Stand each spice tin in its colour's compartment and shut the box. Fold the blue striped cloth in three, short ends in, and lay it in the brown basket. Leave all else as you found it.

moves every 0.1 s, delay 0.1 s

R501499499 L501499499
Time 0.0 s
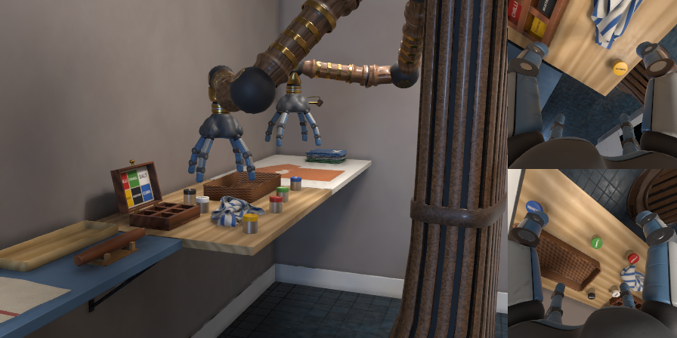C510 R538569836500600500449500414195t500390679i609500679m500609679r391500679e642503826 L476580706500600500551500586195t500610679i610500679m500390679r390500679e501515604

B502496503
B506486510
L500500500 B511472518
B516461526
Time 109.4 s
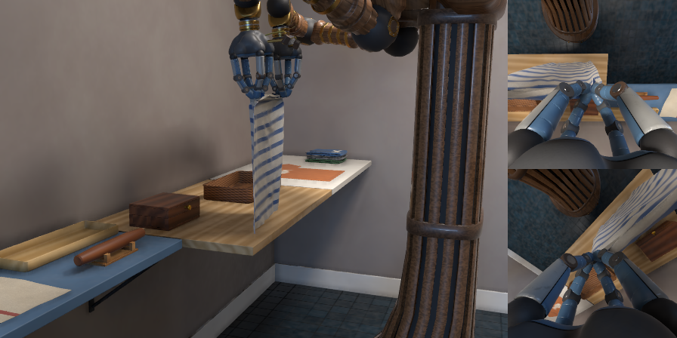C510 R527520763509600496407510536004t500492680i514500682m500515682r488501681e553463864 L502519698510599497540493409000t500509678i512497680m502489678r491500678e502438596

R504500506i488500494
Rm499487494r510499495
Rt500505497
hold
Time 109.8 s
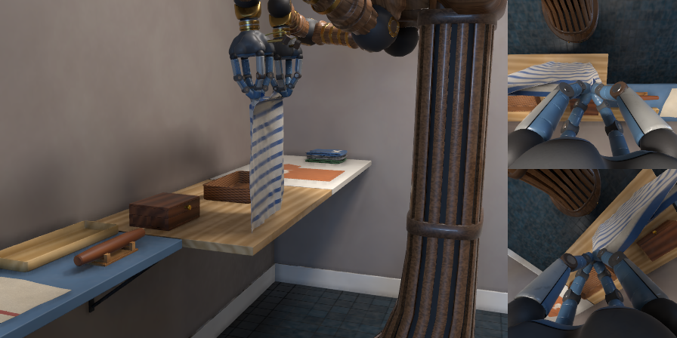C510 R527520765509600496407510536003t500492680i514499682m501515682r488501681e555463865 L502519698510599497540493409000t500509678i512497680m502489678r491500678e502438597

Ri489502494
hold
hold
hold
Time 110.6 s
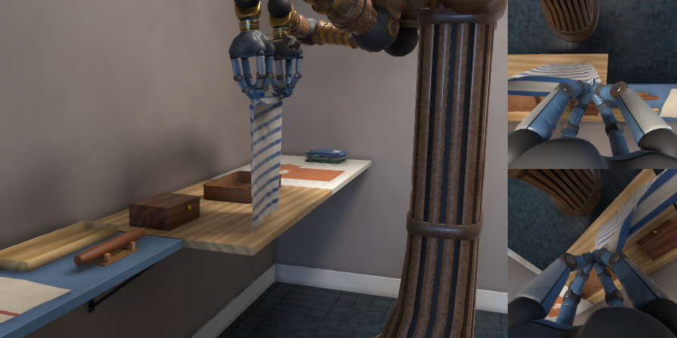C510 R528520764510599496407511536003t500492679i513498681m502514682r489501681e555464865 L502519697510599497540493409000t500509678i512497680m502489678r491500678e502438596

R538515486497501490500t500529479i454502463m498453462r544499463 L537502486496499491500e502501498
R540523485497500490500 L539508485495499491500e500502498
R533534488498500492500 L533520487496500492500e496510501
R522544493499500494500 L521533492497500494500
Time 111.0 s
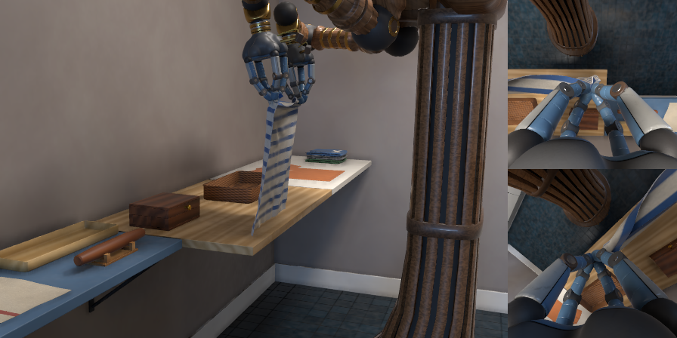C510 R542527758521597491410523536000t500493679i512498681m502513682r490502680e553471864 L517521692521597492540484410000t500509678i512497680m502489678r491500678e503438595

R508549498 L506542498498499498500
R495550504500500501500e506528502 L492546503500499502500
R485547508501500504500e506520502 L482545506501500504500
R480542511503500506500 L475542509502500506500
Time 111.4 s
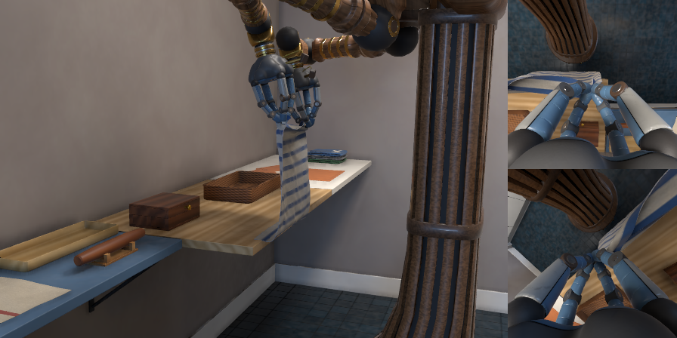C510 R545547756526596490411527536000t500493679i512498681m502513682r490502680e553484864 L520539691525596490539481410000t500509678i512497680m502489678r491500678e498449596

R476537512503500508500 L469539511502500508500
R473534513503500508500 L467536512503499509500e489518511
R472534514504500508500 L465535512503499510500
R471534514504500509500 L464535512503500510500
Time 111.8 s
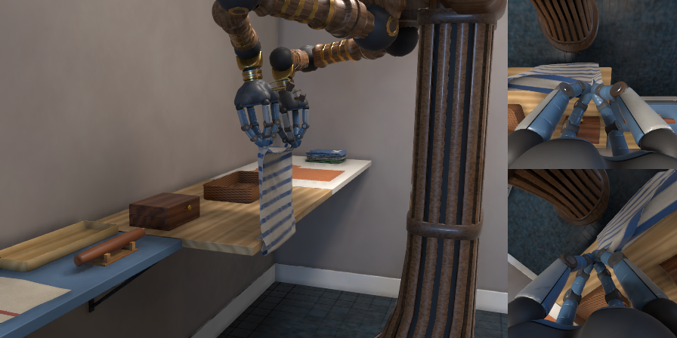C510 R534564761517598493409518537000t500493679i512498681m502513682r490502680e555490864 L507556696517598494540487409000t500509678i512497680m502489678r491500678e493459600

R471533514503500509500e502510499 L464535512502500509500
R470532514503500508500e501509499 L463534512502499509500
R469531515503500507500e499508497 L463533513503499509500
R468529515503500507500e498508496 L462532514503500508500
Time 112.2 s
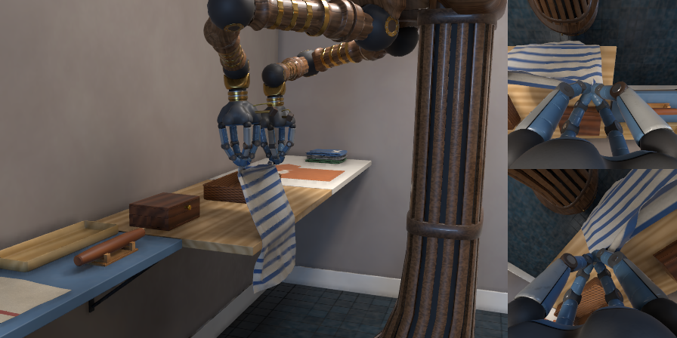C510 R520579766506600498407506537000t500494679i512498681m502513682r490502680e555495863 L490572702506600497541495409000t500509678i512497679m501490678r492499677e489469605

R467527515503500508500e498508496 L461530514502500508500
R465525515503500507500e497507496 L459528514502500507500
R464522516502500506500e496507494 L458525515502500507500
R462518517502500506500e495504494 L457522515502499507500
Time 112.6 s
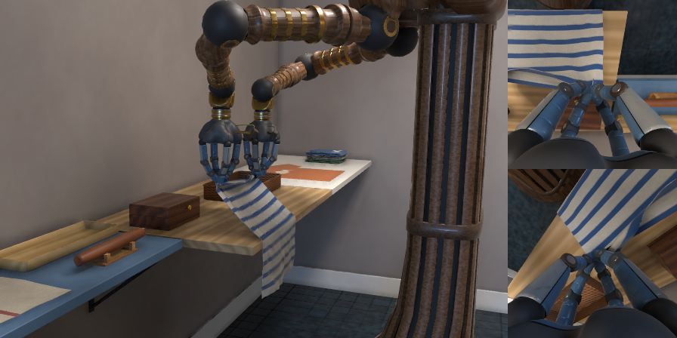C510 R505591772497600502407496537000t500494679i512498681m502513682r490502680e554498861 L473586708497600501541502409000t500509678i512497679m501490678r491499677e485478610

R460512518502500505500 L456517516501499506500
R460507518502500505500 L455511516501500505500e490508522
R459502518502500505500 L455505516501500505500
R465499516 L463502513501499505500
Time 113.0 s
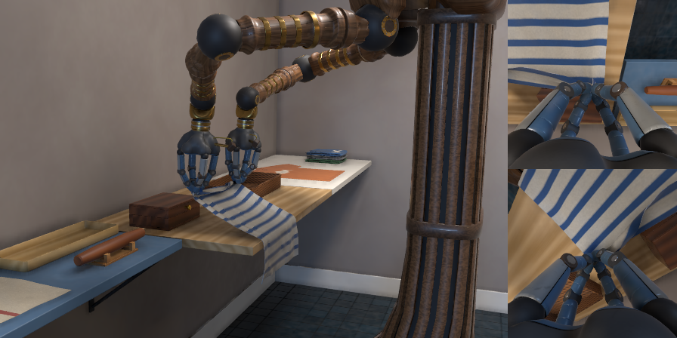C510 R487597779490599504408490537000t500494679i512498681m502513682r490502680e552499859 L453594715490599503541507409000t500509678i512497679m501490678r491499678e481484619

R483500509501500503500 L482503505501499504500
R503503501e500500500 L502507498
R520508495e503505501 L519513491
R526516493e505511501 L525520489
